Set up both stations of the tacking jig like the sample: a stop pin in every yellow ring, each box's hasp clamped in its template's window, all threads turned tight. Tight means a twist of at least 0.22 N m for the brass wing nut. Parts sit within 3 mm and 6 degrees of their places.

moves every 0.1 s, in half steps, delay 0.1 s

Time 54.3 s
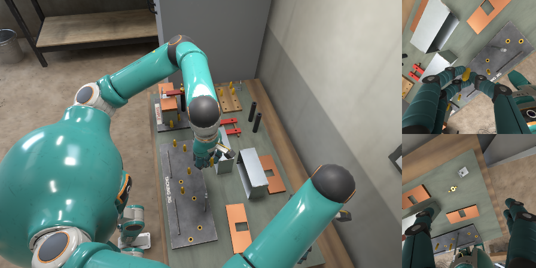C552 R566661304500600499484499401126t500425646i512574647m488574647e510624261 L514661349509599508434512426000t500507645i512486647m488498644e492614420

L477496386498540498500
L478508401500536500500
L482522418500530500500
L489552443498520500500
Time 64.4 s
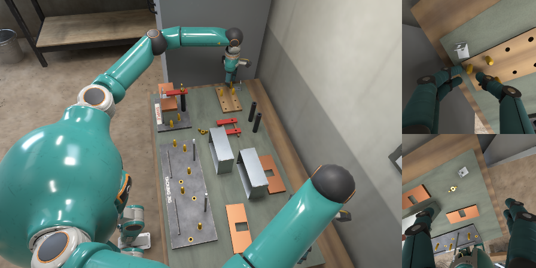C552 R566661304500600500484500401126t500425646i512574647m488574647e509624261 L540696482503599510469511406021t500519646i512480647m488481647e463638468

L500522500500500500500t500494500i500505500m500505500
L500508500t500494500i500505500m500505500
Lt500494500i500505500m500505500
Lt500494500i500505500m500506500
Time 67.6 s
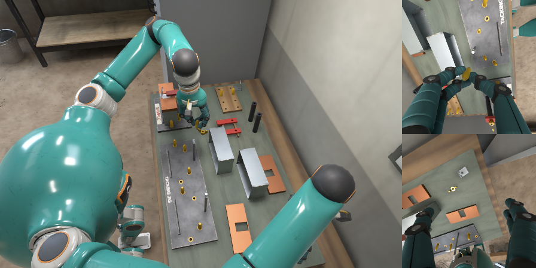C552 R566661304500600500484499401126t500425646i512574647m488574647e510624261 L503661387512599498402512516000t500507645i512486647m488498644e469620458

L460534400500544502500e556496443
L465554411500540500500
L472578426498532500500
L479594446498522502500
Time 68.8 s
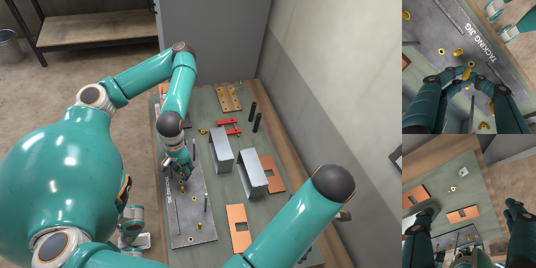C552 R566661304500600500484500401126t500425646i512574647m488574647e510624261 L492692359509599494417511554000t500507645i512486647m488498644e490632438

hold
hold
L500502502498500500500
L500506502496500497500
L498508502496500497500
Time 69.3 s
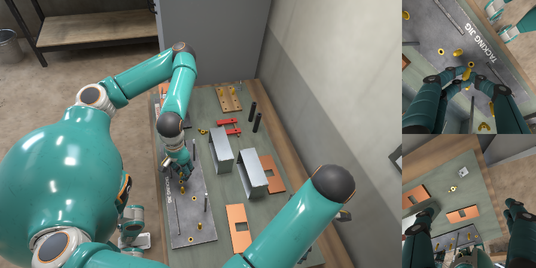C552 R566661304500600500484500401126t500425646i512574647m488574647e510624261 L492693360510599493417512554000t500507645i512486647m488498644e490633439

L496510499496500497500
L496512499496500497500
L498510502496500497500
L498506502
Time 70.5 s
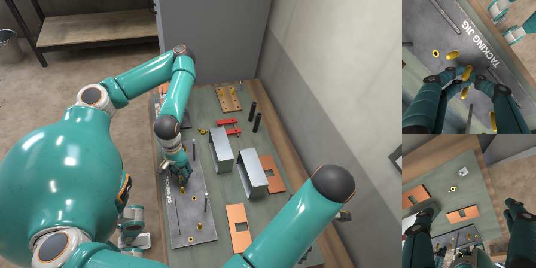C552 R566661304500600500484500401126t500425646i512574647m488574647e510624261 L491699360513599489417517554000t500507645i512486647m488498644e490637441

L500510500
hold
hold
Lt500496498i500508497m500501499
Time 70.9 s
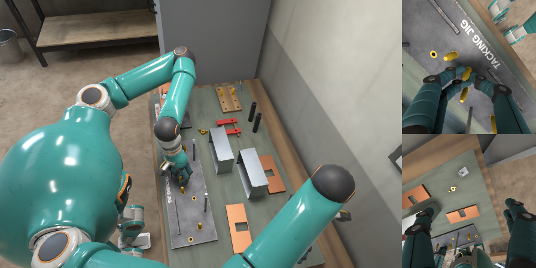C552 R566661304500600500484500401126t500425646i512574647m488574647e510624261 L491701360513599489417517554000t500507645i512487647m488498644e490638441

L502504500t500501500i500501500m500501500
L502502500t500501500i500499500m500498500
L500500502t500502500i500497500m500497500
L500496500t500503500i500496500m500495500
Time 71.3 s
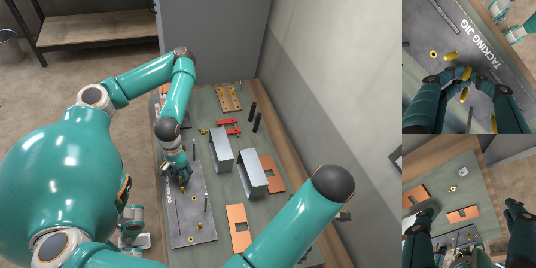C552 R566661304500600500484500401126t500425646i512574647m488574647e510624261 L491701360513599489417517554001t500509646i512485648m488497644e490638441

L500490500t500510500i500493499m500490501
L500472500i500495499m500490502
L500450500t500504500i500500499
Re500500500 L502428502500498500500t500505500i500498500m500491502e485450506
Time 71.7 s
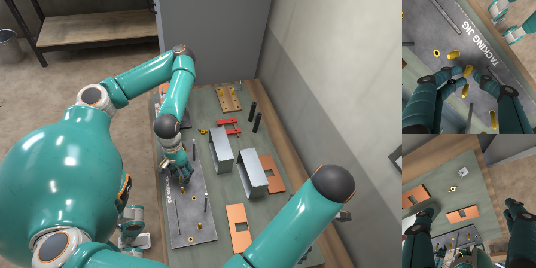C552 R566661304500600500484500401126t500425646i512574647m488574647e510624261 L491696360513599489417517554017t500518646i512479647m488487645e490636441

L505412509500494502500i500499500e476442508
L510400524500486500500t500504500i500499500
L519400542502476500500m500497500
L531420566502460502500
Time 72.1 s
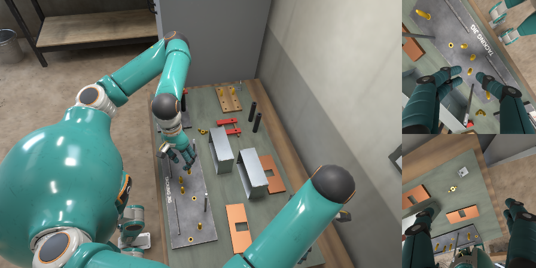C552 R566661304500600500484500401126t500425646i512574647m488574647e510625261 L493674365514599490412517545025t500522646i512479647m488480647e483623445

L540444586502446502500e442476555
L546470599502438502500
L549488604502436502500
L551504606502434502500
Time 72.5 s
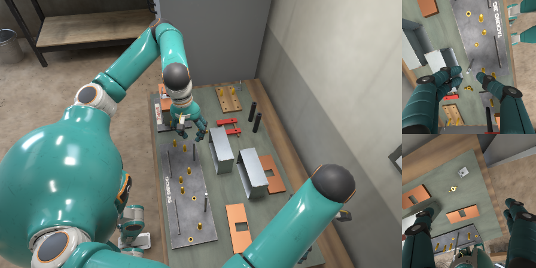C552 R566661304500600500484500401126t500425646i512574647m488574647e510624261 L503666386515599497401515503026t500522646i512479647m488479647e470621457

L551508606502434500500
L549514604502434502500
L549520604502434502500e465510526
L549524604502436502500e470508521
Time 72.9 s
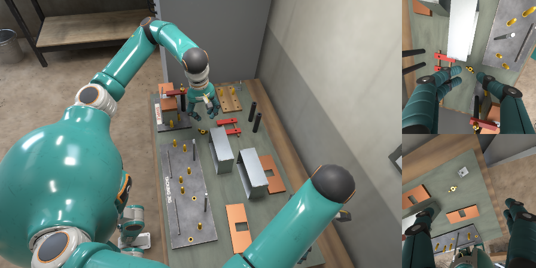C552 R566661304500600500484500401126t500425646i512574647m488574647e510624261 L514669409512599505412513455026t500522646i512479647m488479647e461624465

L551524604502436500500
L550526602500436500500
L550528602500436502500
L549532604500436502500
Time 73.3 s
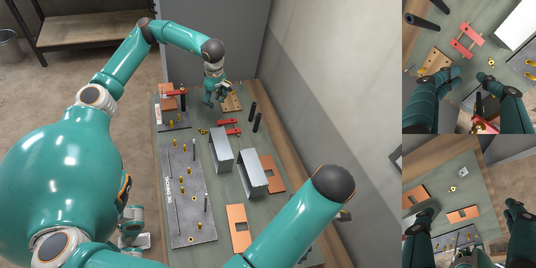C552 R566661304500600500484500401126t500425646i512574647m488574647e509624261 L523674429508599509438512422026t500522646i512479647m488479647e458627468

L550534602500436500500
L550536600500438500500
L550538600500438500500
L548542598500440500500e531516487
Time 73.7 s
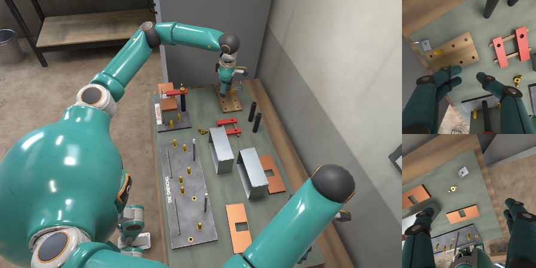C552 R566661304500600500484500401126t500425646i512574647m488574647e510624261 L533682452501599511481511402026t500522646i512479647m488479647e460631468

L544542587498446500500e533514483
L534538565500460500500
L523534543500474500500
L513520520500486498500
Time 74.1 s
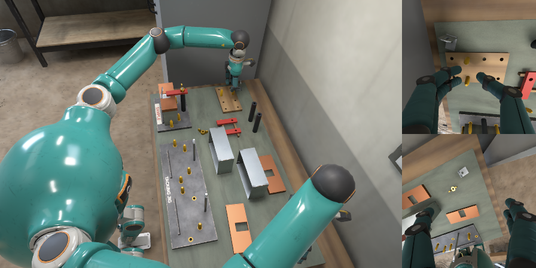C552 R566661304500600500484500401126t500425646i512574647m488574647e510624261 L541690469497599510517511402026t500522646i512479647m488479647e467634465

hold
hold
hold
hold
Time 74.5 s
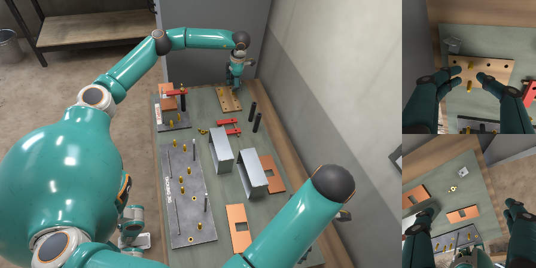C552 R566661304500600500484500401126t500425646i512574647m488574647e510624261 L542692471497599510521510403026t500522646i512479647m488479647e468636464

hold
L502520498
L505538497t500495500i500504500m500504500
L505542497i500505500m500505500
L502532498t500494500i500505500m500505500
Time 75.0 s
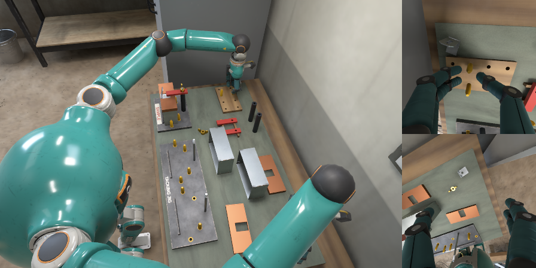C552 R566661304500600500484500401126t500425646i512574647m488574647e510624261 L542696471497599510521511403024t500521646i512479647m488480647e468637464

L500520500t500494500i500505500m500505500
Lt500495500i500505500m500505500
Lt500494500i500505500m500505500
Lt500495500i500505500m500505500
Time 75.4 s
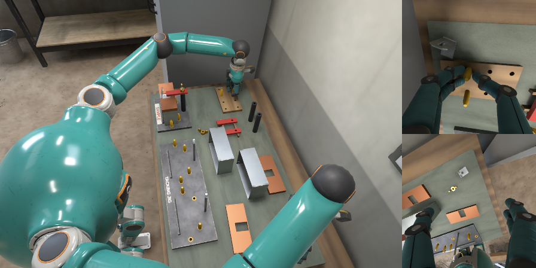C552 R566661304500600500484500401126t500425646i512574647m488574647e510624261 L542700470497599510521511403011t500514646i512486647m488486647e469639464

Lt500494500i500503500m500505500
Lt500500499i500501500m500505500
Lm500505500
Lt500495498i500505498m500502499
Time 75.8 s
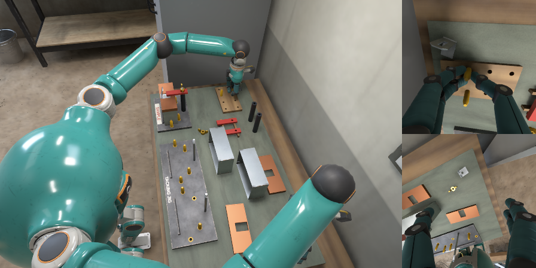C552 R566661304500600500484500401126t500425646i512574647m488574647e510624261 L542700470497599510521511403004t500511646i512487648m488492647e469639464

Lt500489497i500508497m500504498
Lt500486495i500511496m500506497
Li500512495m500506497
L500496500t500489495i500514495
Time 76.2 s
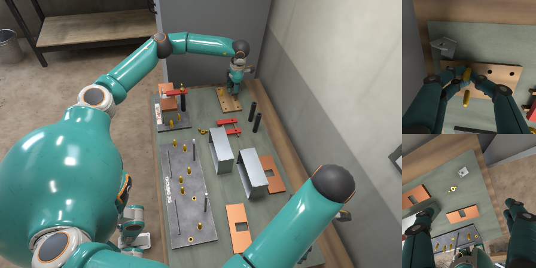C552 R566661304500600500484500401126t500425646i512574647m488574647e510624261 L542700470497599510521510403000t500507645i512486648m488497645e469639464

L500478502i500514494
L498458498
L494450485500502500500
L490454466500504500500
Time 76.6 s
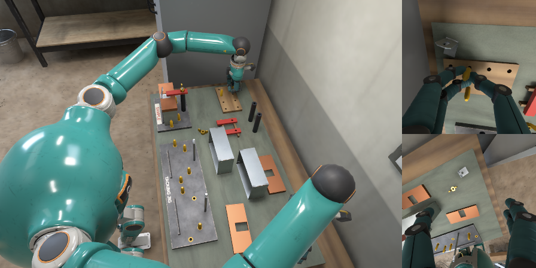C552 R566661304500600500484500401126t500425646i512574647m488574647e510624261 L542696470497599510521510403000t500507645i512487648m488498644e468637464

L480454440502504500500
L472454416502504500500
L468456403502506500500
L465460399500506500500
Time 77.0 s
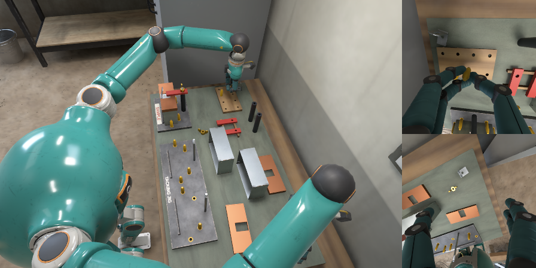C552 R566661304500600500484500401126t500425646i512574647m488574647e510624261 L539686458498599511518511402000t500507645i512487648m488498644e466633465

L465464397500506500500e501476492
L467468397500506500500e511476486
L465472395500506500500e515478482
L463474394500506500500
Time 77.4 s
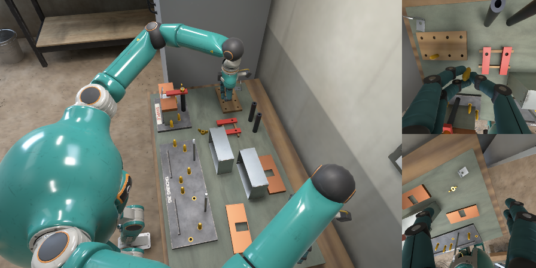C552 R566661304500600500484500401126t500425646i512574647m488574647e510624261 L530677433499599512513512402000t500507645i512487648m488498644e466627463

L464474392500508500500
L465478395500508502500
L466482393500506502500
L466484391500506500500
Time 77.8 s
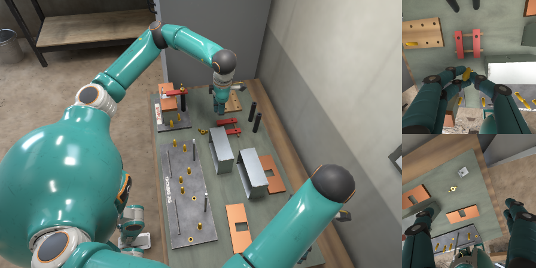C552 R566661304500600500484499401126t500425646i512574647m488574647e510624261 L524672412500599513508513401000t500507645i512487648m488498644e471625458

L464488392502506500500
L464490392500506500500e543478438
L464494390500506500500e542478434
L466500393500506500500e543484428
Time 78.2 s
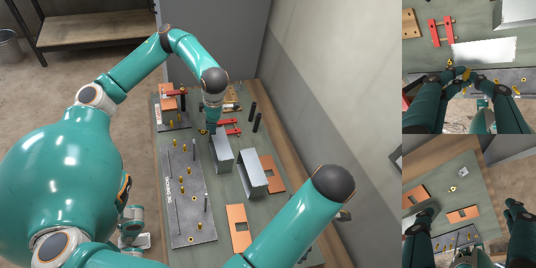C552 R566661304500600499484499401126t500425646i512574647m488574647e510624261 L515669385502599514503514401000t500507645i512487648m488498644e483620443

L466508393500508500500e541488424
L466514393500508500500e539490417
L466524393500506500500e538496409
L467538399500504500500e533504412
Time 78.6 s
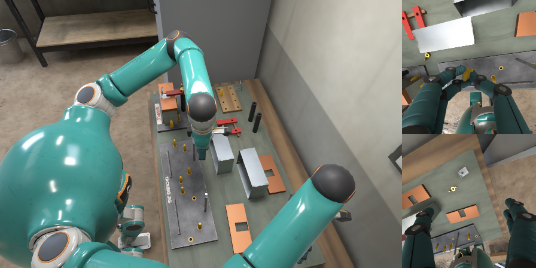C552 R566661304500600500484499401126t500425646i512574647m488574647e510624261 L509671364503599515499515401000t500507645i512487648m488498644e490617429

L471556410500504500500
L476572427500504500500
L484572451498504500500t500490496i500515494
L490564474
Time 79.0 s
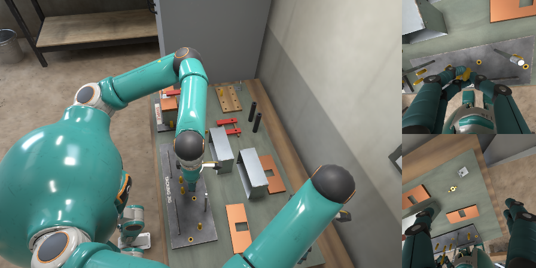C552 R566661304500600500484499401126t500425646i512574647m488574647e510624261 L502684343503599516495516401000t500507645i512487648m488498644e498623409

L495544491
L498526498
L500510500
L500504500
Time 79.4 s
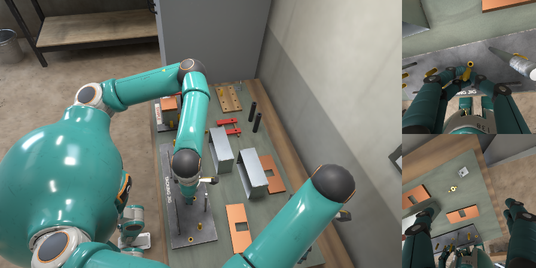C552 R566661304500600500484500401126t500425646i512574647m488574647e510624261 L501693341504599515494515401000t500507646i512487648m488498644e499626408

L502500500
hold
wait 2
L502502500
L504506501498500502500
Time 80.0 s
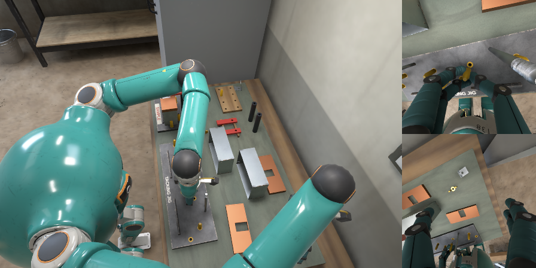C552 R566661304500600500484500401126t500425646i512574647m488574647e510624261 L501693341504599515494515401000t500507646i512487648m488498644e499627408

L504510501
L502510500
L500510500
L500512500
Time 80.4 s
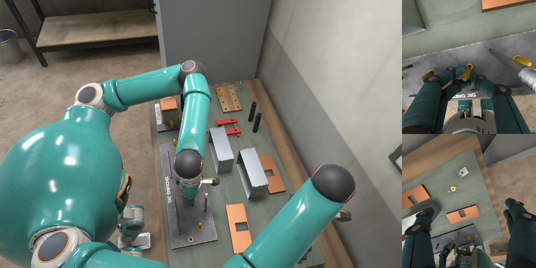C552 R566661304500600500484500401126t500425646i512574647m488574647e510624261 L502695341503599514494514401000t500507646i512487648m488498644e500628408

L500512500
L500512500
L500510500
L500510500
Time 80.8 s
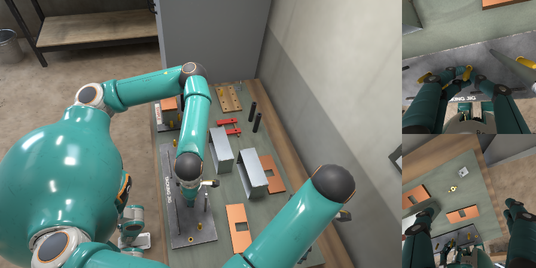C552 R566661304500600500484500401126t500425646i512574647m488574647e510624261 L502698342503599514494514401000t500507646i512487648m488498644e500629408

L500510500
L500512500
L500512500
L500508500
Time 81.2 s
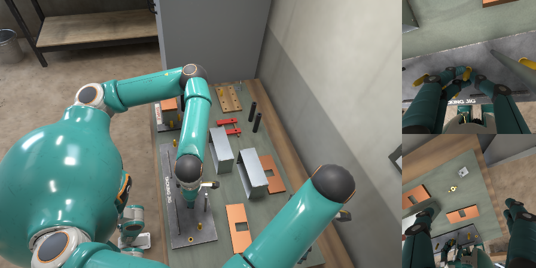C552 R566661304500600500484500401126t500425646i512574647m488574647e510624261 L502700341503599514494514401000t500507646i512487648m488498644e500631408

hold
hold
L500504500t500495498i500508497m500501499
Lt500501500i500501500m500501500
Lt500502500i500499500m500498500
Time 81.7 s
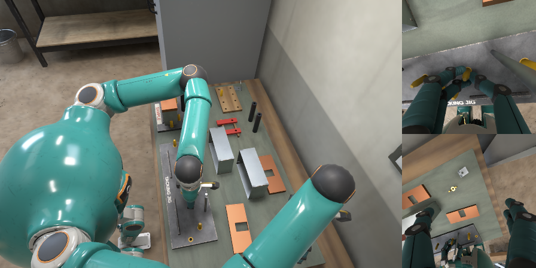C552 R566661304500600500484500401126t500425646i512574647m488574647e510624261 L502701341503599514494514401000t500508646i512486648m488498644e500631408

L500502500t500503500i500498500m500497500
L500498500t500503500i500497500m500496500
L500490500t500509500i500493499m500490501
L500472500t500509500i500494499m500489502
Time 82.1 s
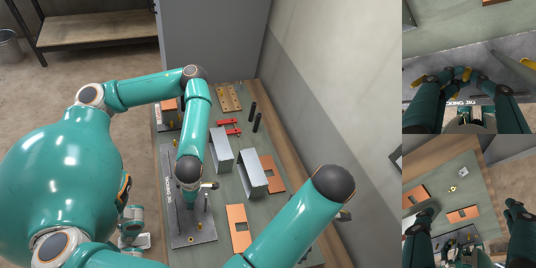C552 R566661304500600500484500401126t500425646i512574647m488574647e510624261 L502701341503599514494514401005t500511646i512483648m488494644e501631408

L500452502t500504500i500500499m500493502
L501432504500498500500t500506500i500498500m500491502e487458506
L502420513500496500500i500499500m500493501e483452515
L507412532500490500500i500499500e478452533
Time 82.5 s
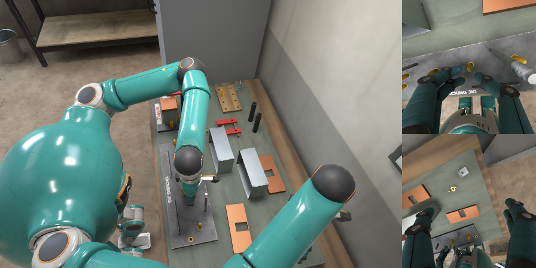C552 R566661304500600500484500401126t500425646i512574647m488574647e510624261 L502689342503599514495514401021t500520646i512479647m488483647e499626409

L513410553500482500500
L518426574500474500500
L521440589500468500500
L523460601500464502500m500499500
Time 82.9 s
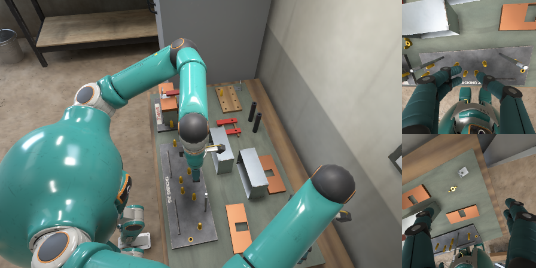C552 R566661304500600500484500401126t500425646i512574647m488574647e510624261 L505671355501599513511513401026t500522646i512479647m488480647e493617419

L525476606500462502500
L526488608502460500500e456500582
L526494608502460500500e452502577
L526502608500460500500e453512573
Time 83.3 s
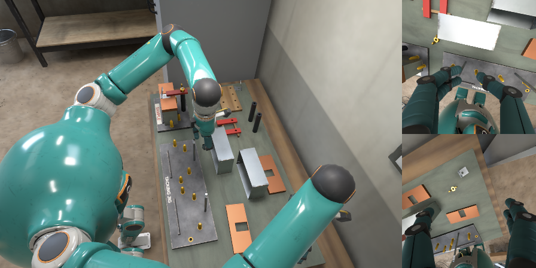C552 R566661304500600500484500401126t500425646i512574647m488574647e510624261 L510666378497599512539513409026t500522646i512479647m488479647e484616438

L528508610500460500500e452514567
L526514608500460500500
L526516608500460500500
L526520606500462500500
